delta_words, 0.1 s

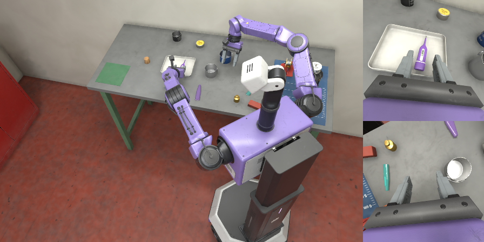R 151 1204 1200, -20 90 -38, -88 0 47, 56. L -128 1282 1258, 19 52 83, 97 0 -23, 45. Base. Camera 1331, -8 82 56, 100 9 0

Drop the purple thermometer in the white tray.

R right 0 tipaway 0 L left 3 up 51 near 16 tipaway 0 B500500500
